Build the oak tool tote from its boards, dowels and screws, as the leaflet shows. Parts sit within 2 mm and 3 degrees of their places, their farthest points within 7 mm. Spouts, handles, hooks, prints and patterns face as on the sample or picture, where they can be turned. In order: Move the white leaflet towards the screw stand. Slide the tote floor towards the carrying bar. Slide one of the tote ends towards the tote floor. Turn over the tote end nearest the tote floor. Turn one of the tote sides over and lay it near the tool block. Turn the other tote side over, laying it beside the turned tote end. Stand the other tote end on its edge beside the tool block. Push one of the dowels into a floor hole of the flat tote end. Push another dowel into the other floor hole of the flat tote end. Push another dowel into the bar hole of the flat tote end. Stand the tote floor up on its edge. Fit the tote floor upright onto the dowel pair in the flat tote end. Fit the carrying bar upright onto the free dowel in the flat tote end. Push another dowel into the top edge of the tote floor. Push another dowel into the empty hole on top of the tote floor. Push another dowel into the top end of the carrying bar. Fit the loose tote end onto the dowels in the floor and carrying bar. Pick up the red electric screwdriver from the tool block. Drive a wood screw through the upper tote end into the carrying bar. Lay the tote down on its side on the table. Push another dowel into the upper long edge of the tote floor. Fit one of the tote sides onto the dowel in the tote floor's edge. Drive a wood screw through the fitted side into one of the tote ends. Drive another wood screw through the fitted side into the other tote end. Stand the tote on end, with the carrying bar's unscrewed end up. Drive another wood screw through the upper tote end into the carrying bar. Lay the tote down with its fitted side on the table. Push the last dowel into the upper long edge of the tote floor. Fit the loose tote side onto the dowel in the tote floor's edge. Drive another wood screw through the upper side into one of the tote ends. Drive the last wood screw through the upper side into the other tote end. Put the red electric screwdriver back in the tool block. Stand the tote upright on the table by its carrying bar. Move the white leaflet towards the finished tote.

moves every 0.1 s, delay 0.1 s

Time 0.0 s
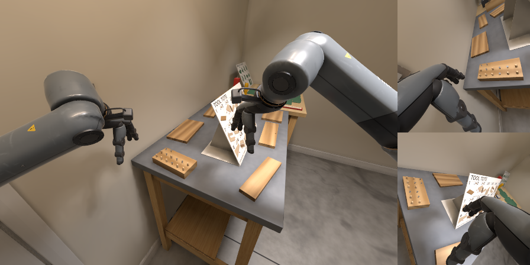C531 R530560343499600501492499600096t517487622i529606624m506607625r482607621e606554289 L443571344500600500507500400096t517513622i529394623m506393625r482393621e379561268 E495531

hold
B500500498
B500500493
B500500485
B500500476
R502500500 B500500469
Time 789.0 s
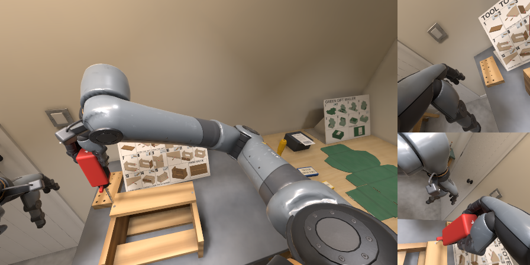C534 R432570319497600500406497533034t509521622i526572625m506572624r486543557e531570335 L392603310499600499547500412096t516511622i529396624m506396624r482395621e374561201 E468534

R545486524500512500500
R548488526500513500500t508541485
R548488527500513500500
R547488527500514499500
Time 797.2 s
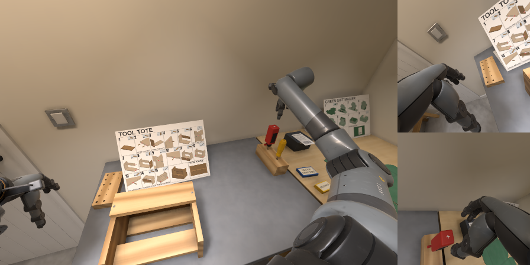C534 R599587419499600503543498590066t516506623i527588625m506588624r487540566e594573311 L392603310499600499547500412096t516511622i529396624m506396624r482395621e374561202 E468534

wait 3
R499500500
hold
R499501500
hold
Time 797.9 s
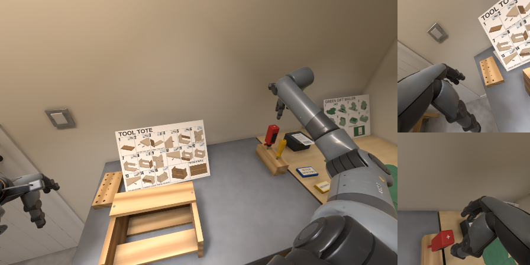C534 R598587419499600503543498590066t516506623i527588625m506588624r487540566e594573311 L392603310499600499547500412096t516511622i529396624m506396624r482395621e374561202 E468534

R500500500
hold
B492500500
B479500500
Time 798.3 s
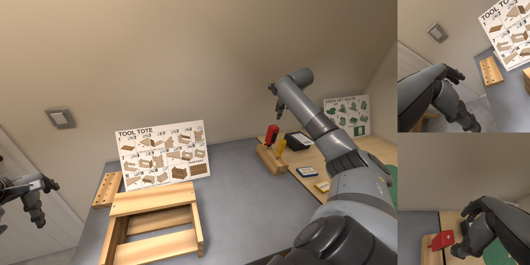C534 R598587419499600503543498590066t516506623i527588625m506588624r487540566e593573311 L392603309499600499547500412096t516511622i529396624m506396624r482395621e374561201 E468534

B464500500
B452500499
R504496493501500501500 B444500499
B441500498
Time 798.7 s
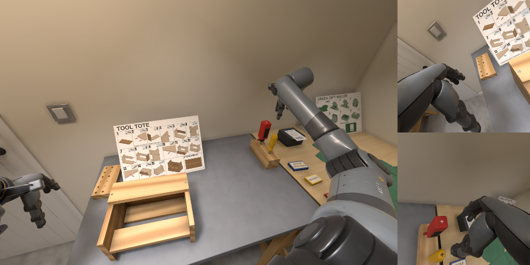C534 R598587419499600502543498590066t517506623i527588625m506588624r487540566e592573313 L392603309499600499547500412096t516511622i529396624m506396624r482395621e373560203 E468534

B443500499
B450500499
B461500499
B474500499
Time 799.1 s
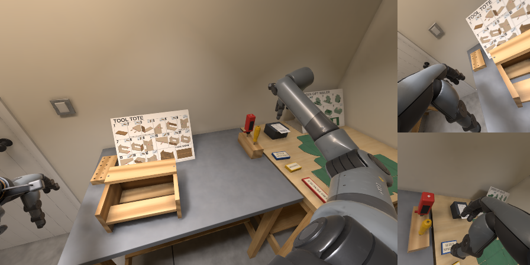C534 R598587419499600503543498590066t517506623i527588625m506588624r487540566e592573314 L392603310499600500547500412096t516511622i529396624m506396624r482395621e372561204 E468534

hold
hold
hold
hold
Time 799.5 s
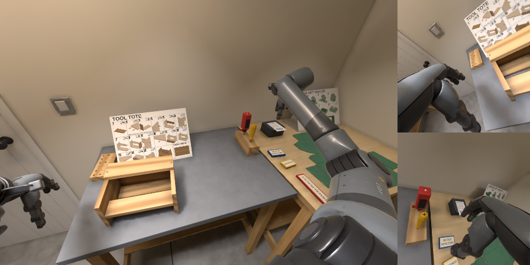C534 R598587419499600503543498590066t517506623i527588625m506588624r487540566e593573312 L392603310499600500547500412096t516511622i529396624m506396624r482395621e374561202 E468534

hold
hold
hold
hold
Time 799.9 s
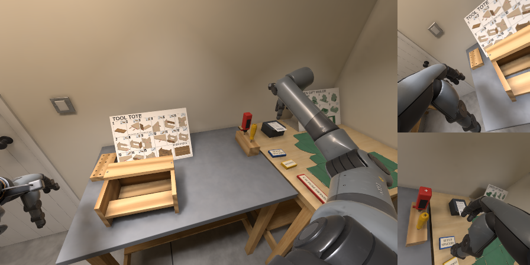C534 R598587419499600503543498590066t517506623i527588625m506588624r487540566e593573312 L392603310499600500547500412096t516511622i529396624m506396624r482395621e373561202 E468534

hold
hold
E502502
E519513
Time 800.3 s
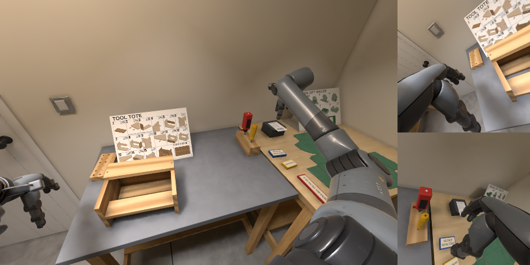C534 R598587419499600503543498590066t517506623i527588625m506588624r487540566e594573311 L392603309499600499547500412096t516511622i529396624m506396624r482395621e374560201 E468534

E548532
E579552
E597563
E595562
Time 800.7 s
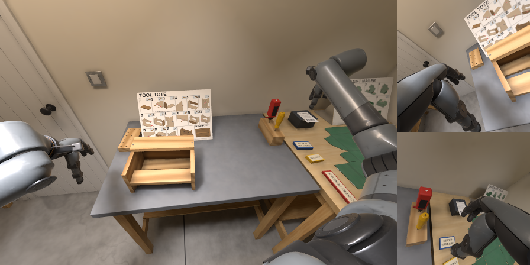C542 R636584395499600503561498579066t517506623i527588625m506588624r487540566e609570290 L412600331499600500527500404096t516511622i529396624m506396624r482395621e371557229 E480542

E570546
hold
hold
hold
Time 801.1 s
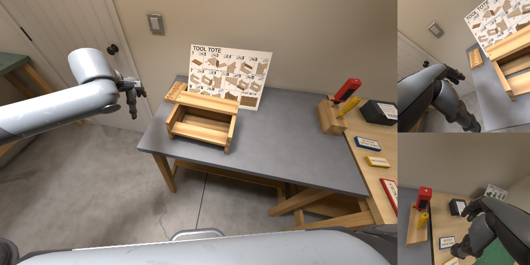C553 R678580350500600503581498558066t517506623i527588625m506588624r487540566e622566258 L445596353499600500499500400096t516511622i529396624m506396624r482395621e377553268 E497553

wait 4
Rt500499500i500501500m500501500
Rt500495501i501506501m500504501r500499506
Rt500488500i501509501m500510501r500501526
Rt500485499i501514499m500515500r499526550
